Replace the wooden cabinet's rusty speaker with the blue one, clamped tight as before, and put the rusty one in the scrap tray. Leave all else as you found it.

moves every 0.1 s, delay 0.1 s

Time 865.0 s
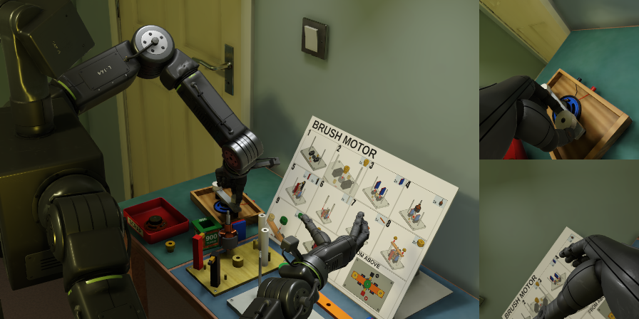C527 R540659505498484599600499502081t513490603i518589604m503590605r489590602l476588586e471682406 L497705604500600501527501404011t514477604i514445605m505463553r491464547l482465543e449614604

hold
L499501501
L500500501
L501499500
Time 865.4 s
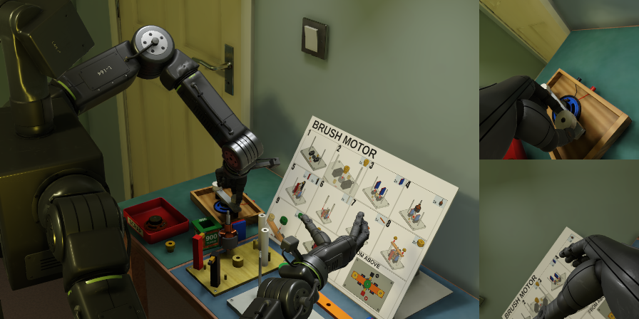C527 R540659505498484599600499502081t513490603i518589604m503590605r489590602l476588586e471682406 L497705604500600501527501404011t514477604i514445605m505463553r491464547l482465543e449615604

hold
L499498499
L499498498
L499499498
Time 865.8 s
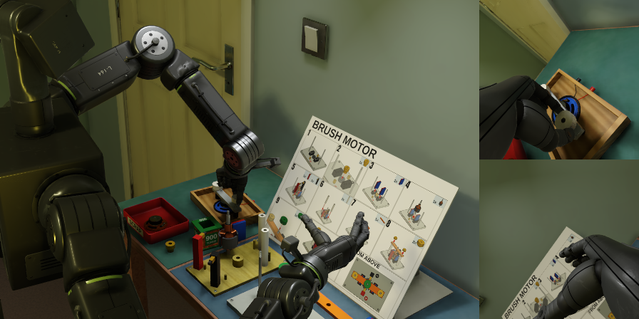C527 R540659505498484599600499502081t513490603i518589604m503590605r489590602l476588586e471682406 L497705603499600501527501404011t513477604i514445605m505463553r491464547l482465543e449615603

L499501499
hold
L499502500
hold
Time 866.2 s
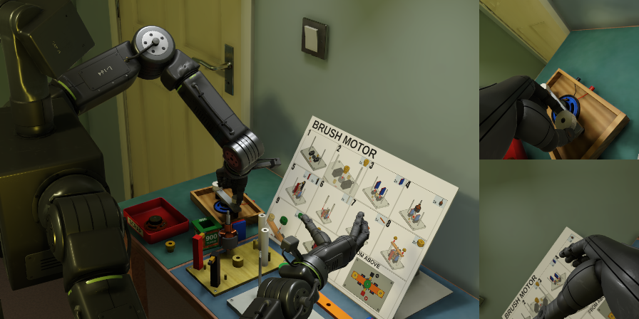C527 R540659505498484599600499502081t513490603i518589604m503590605r489590602l476588586e471682406 L497705603500600501527501404011t513477604i514445605m505463553r491464547l482465543e449615603

L499501501
L499501502
L498500501
L497499499
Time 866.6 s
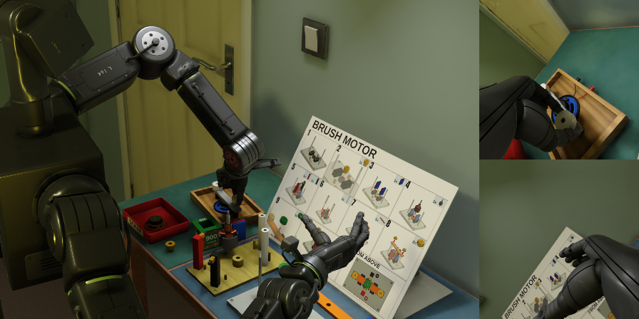C527 R540659505498484599600499502081t513490603i518589604m503590605r489590602l476588586e471682406 L497705603500600501527501404011t513477604i514445605m505463553r491464547l482465543e449615603

hold
L497498500
hold
L498500501
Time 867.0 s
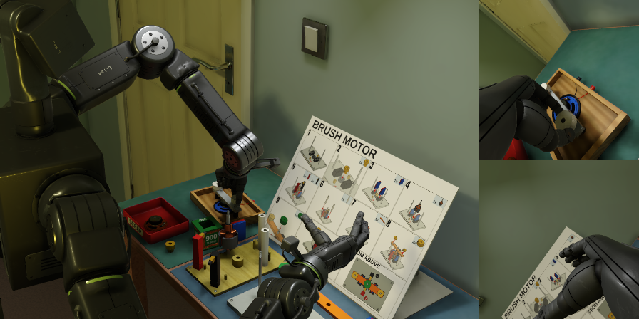C527 R540659505498484599600499502081t513490603i518589604m503590605r489590602l476588586e471682406 L497705603500600501527501404011t513477604i514445605m505463553r491464547l482465543e449614603

hold
L498502500
hold
L499502500t503482494i502519493
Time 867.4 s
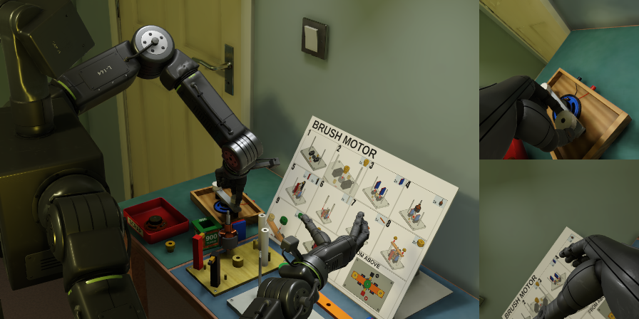C527 R540659505498484599600499502081t513490603i518589604m503590605r489590602l476588586e471682406 L496705603500600501527501404011t513477604i514445605m505463553r491464547l482465543e449614604

L499502500
L499501500
L498499500
hold
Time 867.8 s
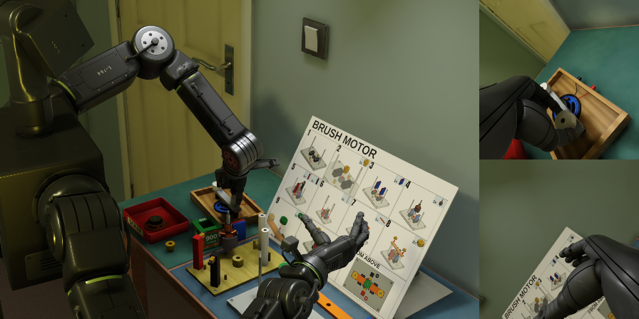C527 R540659505498484599600499502081t513490603i518589604m503590605r489590602l476588586e471682406 L496705603500600501527501404011t514477604i513445605m505463553r491464547l482465543e449615604

L498499501
L498498502
L498499503
L499500502
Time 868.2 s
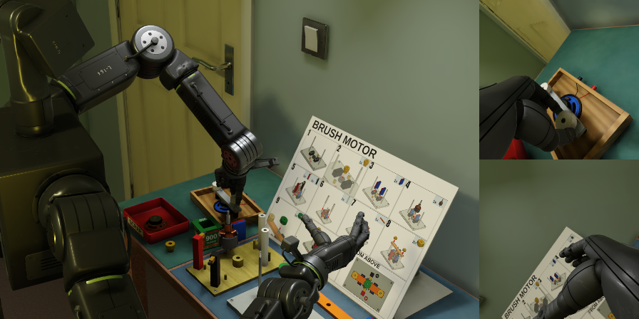C527 R540659505498484599600499502081t513490603i518589604m503590605r489590602l476588586e471682406 L496705603500600501527501404011t515477604i513445605m505463553r491464547l482465543e449614604

hold
L499501500
L499501499t500482494
L499502500
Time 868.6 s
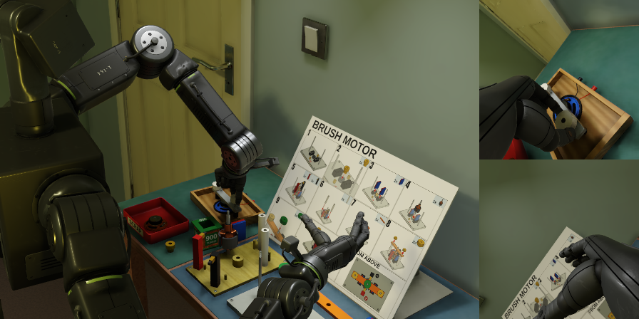C527 R540659505498484599600499502081t513490603i518589604m503590605r489590602l476588586e471682406 L496705604500600501527501404011t515477604i513445605m505463553r491464547l482465543e449615604

L499502500
hold
L498501500
L498501500
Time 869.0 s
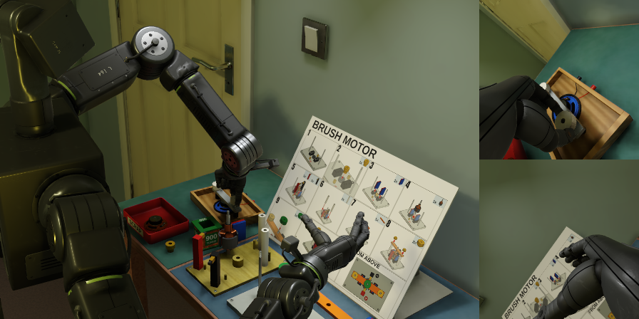C527 R540659505498484599600499502081t513490603i518589604m503590605r489590602l476588586e471682406 L496706604500600501527501404011t514477604i513445605m505463553r491464547l482465543e449615604

L498502500
hold
L499502500
hold
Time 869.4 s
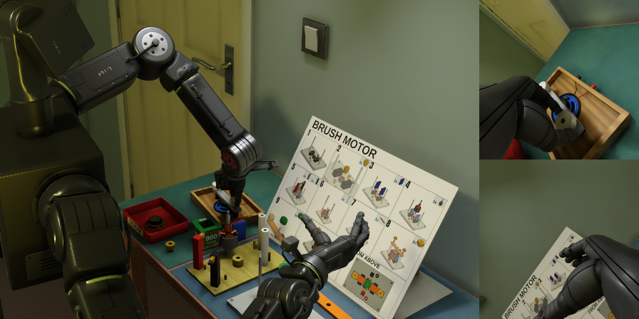C527 R540659505498484599600499502081t513490603i518589604m503590605r489590602l476588586e471682406 L496707603500600501527501404011t514477604i513445605m505463553r491464547l482465543e449615604

L499501500
L499501500
L499501500
L499502501
hold
L499503501
hold
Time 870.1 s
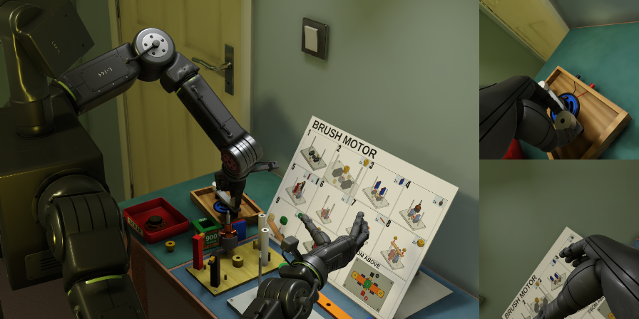C527 R540659505498484599600499502081t513490603i518589604m503590605r489590602l476588586e471682406 L496707603500600501527501404011t513477604i513445605m505463553r491464547l482465543e449616604

hold
L499501500
hold
hold
L499500501
hold
hold
L499500500
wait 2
L499500500500506500500
L499500501499515499500
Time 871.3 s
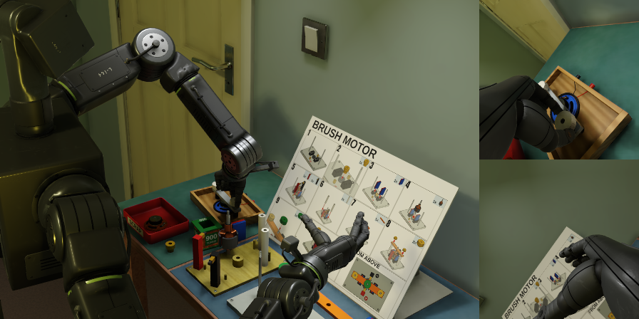C527 R540659505498484599600499502081t513490603i518589604m503590605r489590602l476588586e471682406 L496707603500600501527501404011t513477604i513445605m505463553r491464547l482465543e449616604

L499500501499533499500
L499501501499551500500e475493521
L499501500500564500500e458505537
L499501499500570500500e442522549
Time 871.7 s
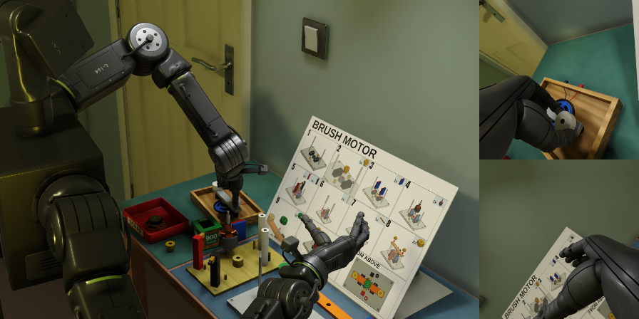C527 R540659505498484599600499502081t513490603i518589604m503590605r489590602l476588586e471682406 L496707604500600500489500401011t513478604i513445605m505463553r491464547l482465543e445614607

L499501499499573500500e431536552
L499501499500574499500e427541546
L498500500500574499500e428541536
L497501500500574499500e441535524
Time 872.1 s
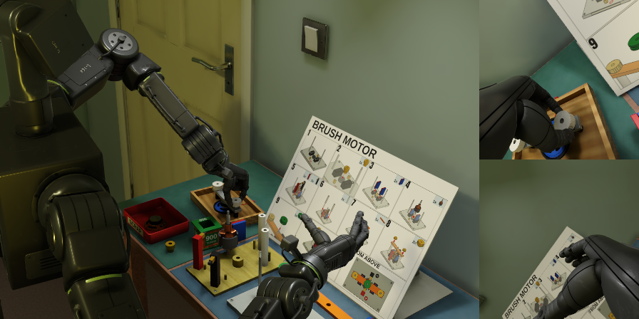C527 R540659505498484599600499502081t513490603i518589604m503590605r489590602l476588586e471682406 L496707603498600499421498438011t512477604i512445605m505463553r491464547l482465543e426622622

L498501501500569498500e458523514
L498501502499561498500e478509506
L499501503499554497500e492504502
L500500503499549498500t501483495
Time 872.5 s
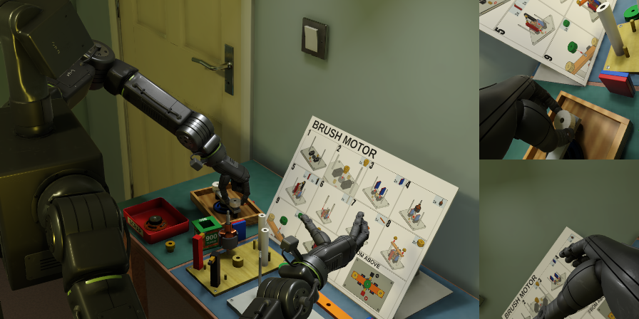C527 R540660505498484599600499502081t513490603i518589604m503590605r489590602l476588586e471682406 L496707603498600500400498509011t513476604i512444605m505463553r491464547l482465543e411630628

L500501503500548498500
L500501502499554499500
L500501501498563499500
L500501499497570500500
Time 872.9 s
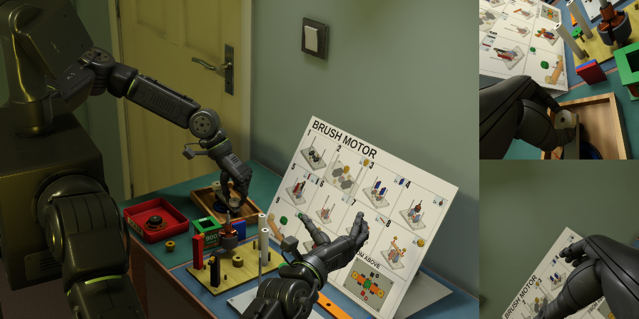C527 R540659505498484599600499502081t513490603i518589604m503590605r489590602l476588586e471682406 L496707604499600502420497560011t514477604i512444605m505463553r491464547l482465543e411634628

L500501499497571499500e546522483
L500500498497554499500t499483495i504520493
L500500499497532499500
hold
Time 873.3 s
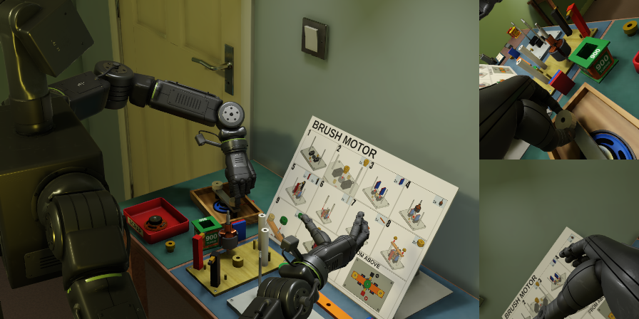C527 R540659505498484599600499502081t513490603i518589604m503590605r489590602l476588586e471681406 L496707604500600501477499597011t514477604i514445605m505463553r491464547l482465543e422641625

hold
hold
hold
L498500500t501490498i500511497
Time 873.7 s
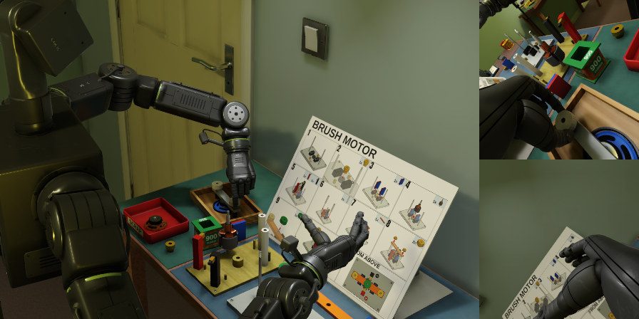C527 R540659505498484599600499502081t513490603i518589604m503590605r489590602l476588586e471681406 L496707604501600500484500599011t512477604i516445605m505463553r491464547l482465543e425642623

L498500500500499501500t500499500i500501500
L498500500500497501500t500501500i500499500
L498500500500492501500t500501500i500499500
L498500500500478500500t500502500i500499500
L498500500500462500500t500503500i500498500
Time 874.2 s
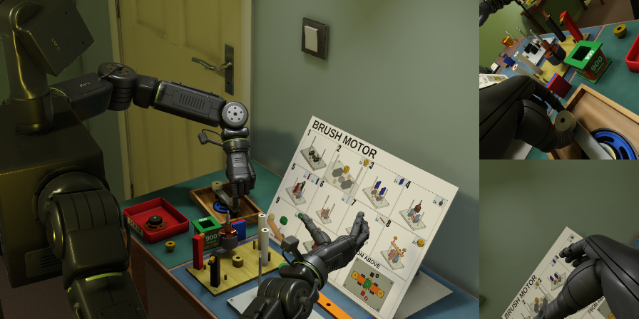C527 R540659505498484599600499502081t513490603i518589604m503590605r489590602l476588586e471681406 L496707604500600500479500598014t511479604i516443605m505463553r491464547l482465543e424642624

L498499500500449500500t501506500i500494500m500501503r500500501l500501501e464488513
L499499499500441499500t501505500i498494500m500501506r500502505l500502505
L499498499500441499500t501503500i498496500m500501506r500501503l500501504
L499498498499445499500i498499500m500500505r500501505
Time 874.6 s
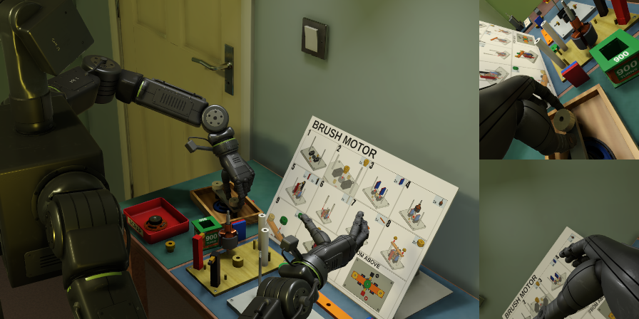C527 R540659505498484599600499502081t513490603i518589604m503590605r489590602l476588586e471681406 L496708604499600502431498573021t512484604i515437606m505464557r491465550l482467545e414639627

L499498497499448499500m500500504r500500503l501500501e488481503
Re500501500 L499498497498450499500r500500502l500500501e490496502
L499499498499449498500r500500502l500500501
L500498499500445498500l500500501
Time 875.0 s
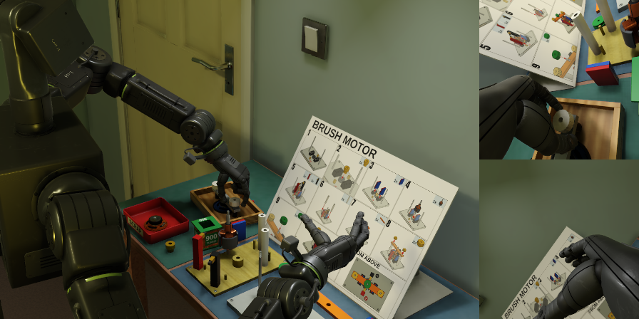C527 R540659505498484599600499502081t513490603i518589604m503590605r489590602l476588586e471681406 L495708604498600500403498523022t512485604i513437605m505464562r491465553l482466547e409633629

L501497501501440497500l501500501
L502497501501436497500r500501501l501500501e523515494
L502497501501434498500l500500501
L501498500501433498500l500500501e546500487
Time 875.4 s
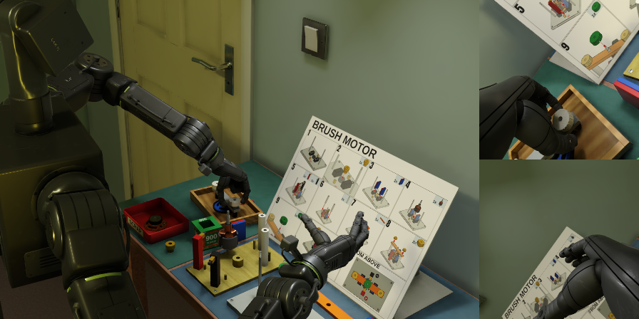C527 R540659505498484599600499502081t513490603i518589604m503590605r489590602l476588586e471681406 L495708603499600499408498460022t512485604i513437605m505464562r491466555l482467549e410638628

L500499499501433499500e560482480
L500500499501434500500e571456468
L499498501502434501500e576443457
L499496503503433501500e572445449
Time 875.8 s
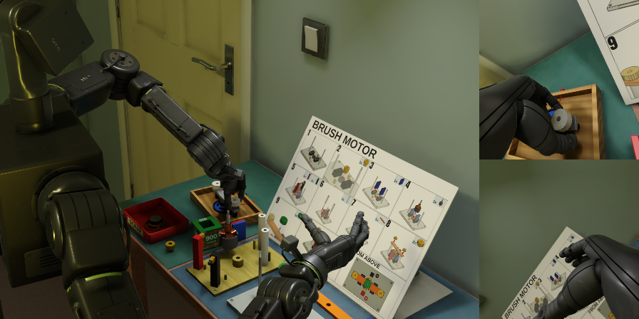C527 R540659505498484599600499502081t513490603i518589604m503590605r489590602l476588586e471681406 L496708602500600497458498409022t512485604i513437605m505464562r491466555l482467549e426634623

L499495504503435501500e560456448
L499495503502451501500e542472459
L499496501501471500500
hold
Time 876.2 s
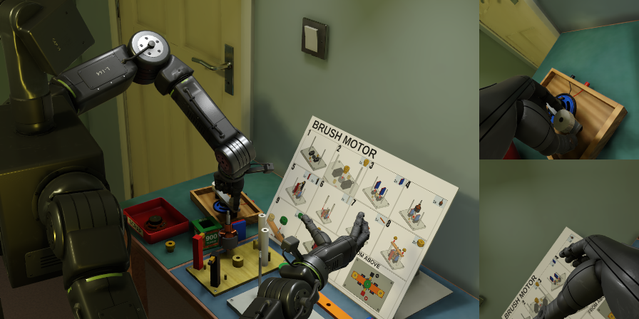C527 R540660505498484599600499502081t513490603i518589604m503590605r489590602l476588586e470681406 L496708603500600499516499401022t512485604i513437605m505464562r491466555l482467549e445619609

hold
L499499501
hold
Lt500495500i499505500l501501501
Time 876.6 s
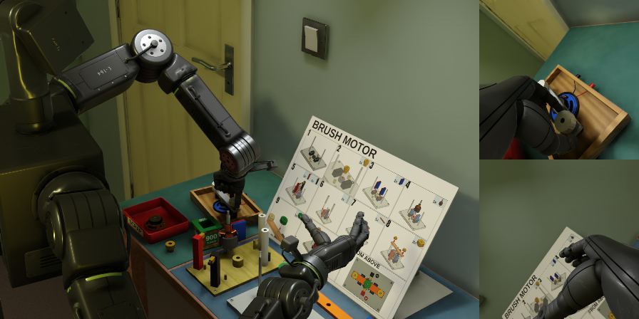C527 R540659505498484599600499502081t513490603i518589604m503590605r489590602l476588586e470681406 L496707603501600500527500404022t512485604i513437605m505464562r491466555l482467549e448617606

L499500501e503497496
Li500505500e503495495
L499499502500501500500t500496500i500506500
L499499501500503500500t500496500e503494495
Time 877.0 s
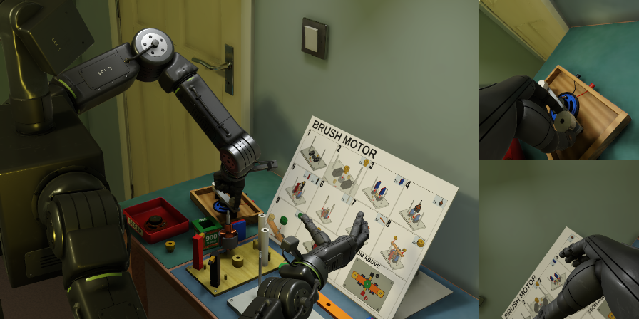C527 R540659505498484599600499502081t513490603i518589604m503590605r489590602l476588586e470681406 L496708604500600500527500404015t513480604i512441606m506464562r491466556l482467550e448617606

L499499501500506500500t500496500
L499500500500515500500t501495499i501507498l500500499
L499500500500531500500t501487497i502513496m500500498r500500498l500500498
L499501500500546500500t501483495i503518494m500500497e478495519
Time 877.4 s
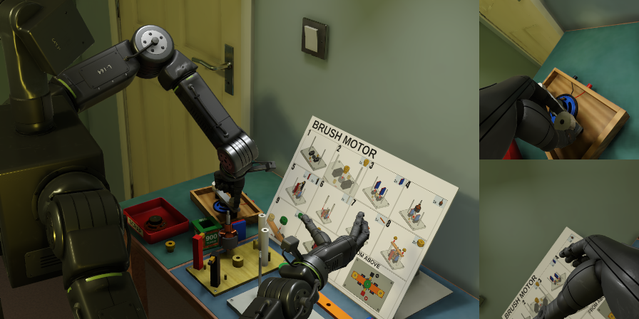C527 R540659505498484599600499502081t513490603i518589604m503590605r489590602l476588586e470681406 L496707604500600500521500402012t513479605i512444606m506464562r491466556l482467550e448615605

L499501500500558500500r500500497l501500498e463507534
L499502499500564500500t501483494m500500497l501500498e448522546
L499502499500567500500t501484495r500500498e436535550
L499502499500568499500m500500497r500500498l500500498e430542546
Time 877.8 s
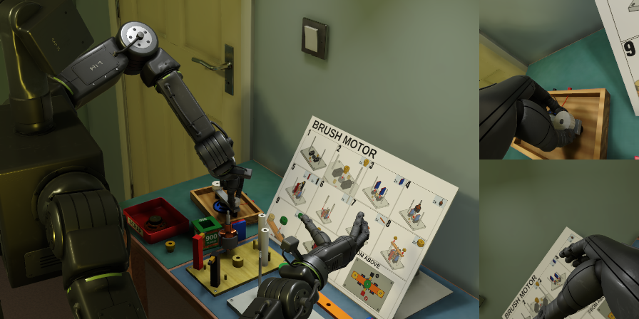C527 R540659505498484599600499502081t513490603i518589604m503590605r489590602l476588586e470681406 L496708604499600499456499410010t513477604i513445605m506464558r492467552l483467547e439615614

L499501500500568499500r500500498l500500498e430544537
L498501500500567499500e437535527
L498501501500565499500m500500497r500500498l500499498e453524516
L498502501499562499500e468512509
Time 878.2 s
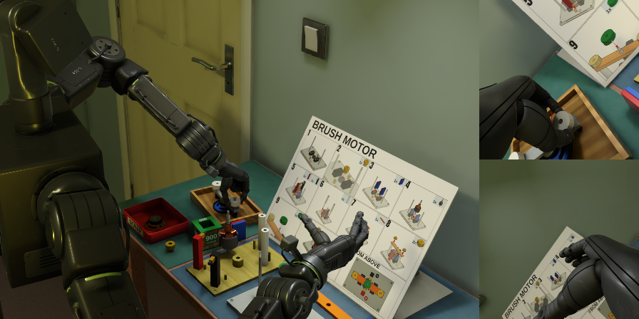C527 R540659505498484599600499502081t513490603i518589604m503590605r489590602l476588586e471681406 L496708603498600500407498464010t512477604i512445605m506464556r492467550l482467545e418628626

L499501501499555498500e484510504
L500501501499550498500t501486496m500499499r500499499l500499499e491511502
L500501501499548498500e496518501
L500501501499548499500
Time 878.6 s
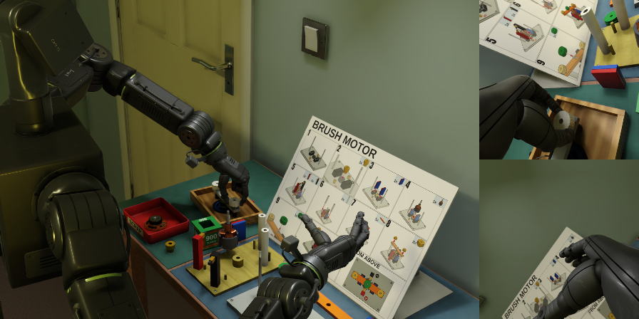C527 R540659505498484599600499502081t513490603i518589604m503590605r489590602l476588586e471681406 L496708603498600501402498518010t513477604i512445605m506463553r492467549l482466544e410631629

L500501501498553499500
L500501500498559500500r500499499l500499499
L500501500498565500500
L500501499497567500500t498485495i503518493e546517483
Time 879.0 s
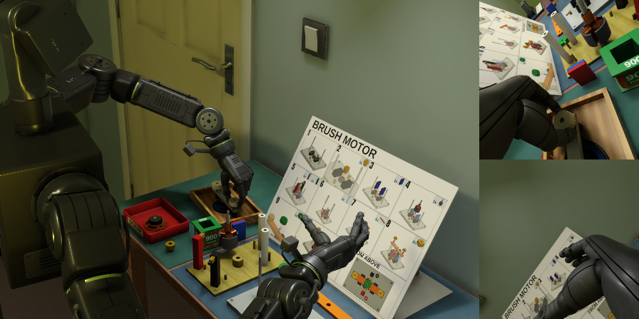C527 R540659505498484599600499502081t513490603i518589604m503590605r489590602l476588586e471682406 L496708604499600502433498574011t515477604i512445605m506463553r492465548l482465543e412638628

L500501499497554500500
L500501499497533500500t498484495i503519493r499499499
L499500499498515500500
hold
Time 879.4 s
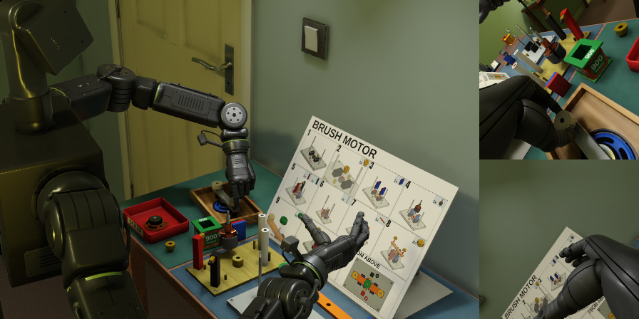C527 R540659505498484599600499502081t513490603i518589604m503590605r489590602l476588586e470681406 L496708604500600500481500598011t514477604i513446605m506463553r491465547l482465542e424643624

hold
hold
L499499500t499489497i502512496
L499498500500499500500t500497499i501503499
L499498500500497500500t500501500i500499500
